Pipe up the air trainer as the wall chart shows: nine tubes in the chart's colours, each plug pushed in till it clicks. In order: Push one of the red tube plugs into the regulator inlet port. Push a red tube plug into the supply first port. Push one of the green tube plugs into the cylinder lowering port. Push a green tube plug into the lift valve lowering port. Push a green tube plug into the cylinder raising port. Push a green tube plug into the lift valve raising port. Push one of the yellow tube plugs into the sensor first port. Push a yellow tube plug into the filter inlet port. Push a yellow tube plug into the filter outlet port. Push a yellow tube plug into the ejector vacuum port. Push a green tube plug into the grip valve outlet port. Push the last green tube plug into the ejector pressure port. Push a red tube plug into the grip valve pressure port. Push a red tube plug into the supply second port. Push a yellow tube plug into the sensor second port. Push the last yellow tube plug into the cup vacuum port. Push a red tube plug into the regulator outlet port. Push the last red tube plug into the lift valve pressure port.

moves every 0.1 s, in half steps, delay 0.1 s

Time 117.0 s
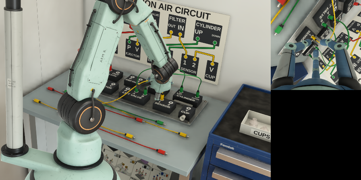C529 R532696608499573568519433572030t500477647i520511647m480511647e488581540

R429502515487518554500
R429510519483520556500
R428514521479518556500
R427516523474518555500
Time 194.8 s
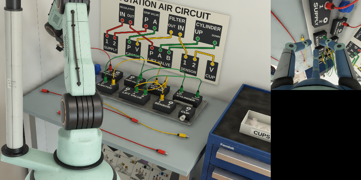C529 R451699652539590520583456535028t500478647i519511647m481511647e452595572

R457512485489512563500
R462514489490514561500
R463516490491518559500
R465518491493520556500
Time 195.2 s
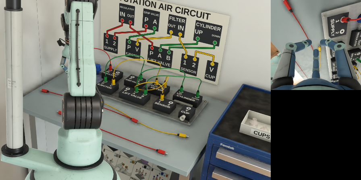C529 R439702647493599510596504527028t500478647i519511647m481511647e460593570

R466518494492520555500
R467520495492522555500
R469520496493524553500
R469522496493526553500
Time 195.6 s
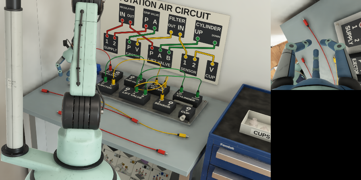C529 R431705646460591508591539513028t500478647i519511647m481511647e464595573

R468524497494526552500
R467530499494526552500
R464536502495526550500
R464542507496524541500
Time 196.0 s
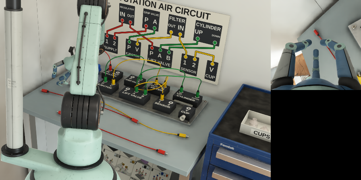C529 R423710645431571514571570494028t500478647i519511647m481511647e468600578

R464550507497520532500
R471546507499510519500
R481536506
R489520502
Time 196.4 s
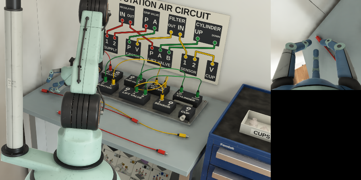C529 R415719647421557521556582486028t500478647i519511647m481511647e468609587

R496510499
hold
hold
hold
R487506505500502500500
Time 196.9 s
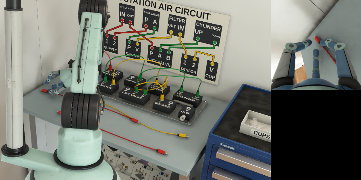C529 R414721647421557521555582486028t500478647i519511647m481511647e467612589

R476514510500504500500
R473518511501504498500
R479518510
R487518505500502500500
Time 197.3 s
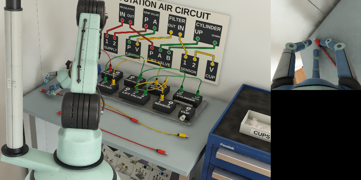C529 R409724649421557523556582485028t500478647i519511647m481511647e464614591

R494516501t500506500i495497500m505497500
R498512499
R498512499t500506500i495499500
R499510502t500502499m502501499
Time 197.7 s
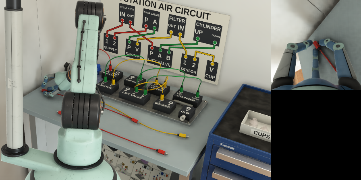C529 R408727649421557523555582485018t500483647i516506646m485506646e464616592

Rt500507497i492498497m508498497
Rt500511494i486495493m514496493
Rt500514493i482493490m518493490
Rt500516491i476490484m524490484
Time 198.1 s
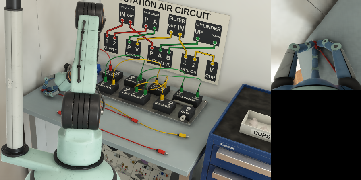C529 R408727650421557523555582485009t500489644i513503645m487503645e464616593

Rt500516490i473489480m528489480
Ri474491481
Rt500514491
hold
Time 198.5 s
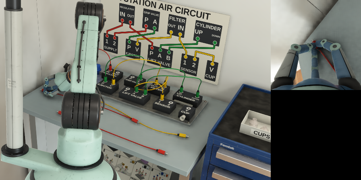C529 R408727650421557523555582485003t500494642i511501644m489501643e463617593

Rm527491481
R500500500i473491481
R500488500
R503470499
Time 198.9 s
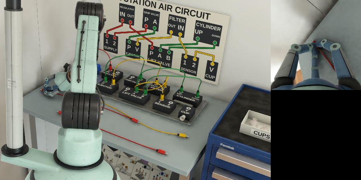C529 R408726650421557523555582485002t500495642i511501644m489502644e464616592

R514442505501494496500
R529424510502488489500
R551430520504482481500
R570446528502476472500
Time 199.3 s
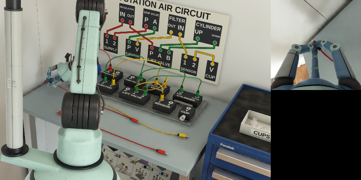C529 R415713652425563518563577491002t500495641i511502644m489502644e466607585

R584458533499474466500
R593466537497476459500
R601470540493480454500
R610474541491482450500
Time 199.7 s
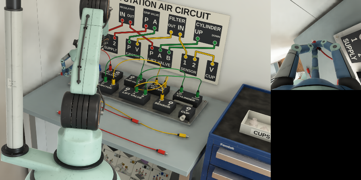C529 R432706658441580507580559502001t500495641i511502644m489502644e469605584

R613478540487488445500
R611480539486496442500
R608482537484502441500
R606486536486508439500
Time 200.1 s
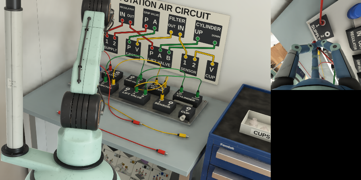C529 R461700667482598494598518502001t500496641i510502644m489502644e470612589

R606490536488512436500
R601494530490514437500
R596498526491516438500
R591502523496518439500
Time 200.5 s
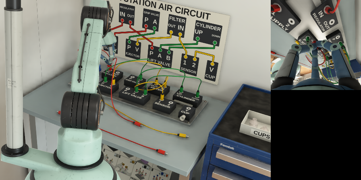C529 R482698674520597487597479493001t500496641i510502644m489502644e468621595

R587508521498518438500
R580516518499516441500
R566532513500514450500
R551544510503510461500
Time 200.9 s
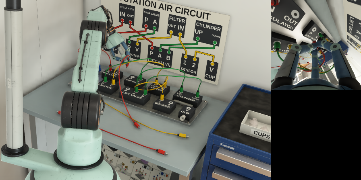C529 R503700678559578481576438480001t500496641i510502644m489502644e466642604

R527544506501506477500
R504536501
R498524499
R498512499
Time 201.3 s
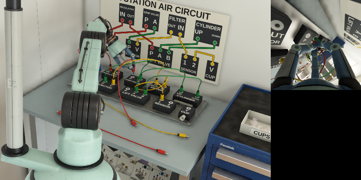C529 R507707679566572479568431477001t500496641i510502644m489502644e466649606

R500508500500498500500
hold
hold
hold
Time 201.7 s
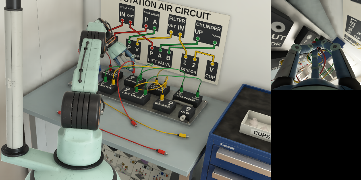C529 R507708679566572480568431478001t500496641i510502644m489502644e466649606

hold
hold
hold
R497506501498500499500
R496514499498498499500
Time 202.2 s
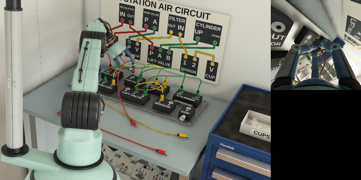C529 R507708679566572480569431478001t500496641i510502644m489502644e466649606

R497514501498498499500
R500512500
R500512500
R500512500
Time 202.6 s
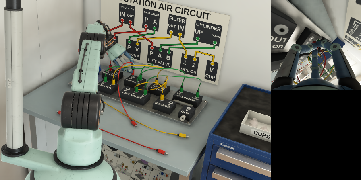C529 R506711679567571480568430479001t500496641i510502644m489502644e465651606

hold
hold
hold
hold
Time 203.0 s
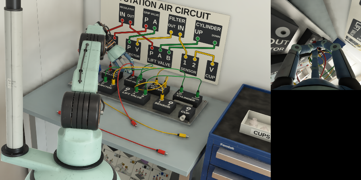C529 R506712679567571480568430479001t500496641i510502644m489502644e465652607

R500508500
R500512500
R498516499
R498518499i474488480m526489480
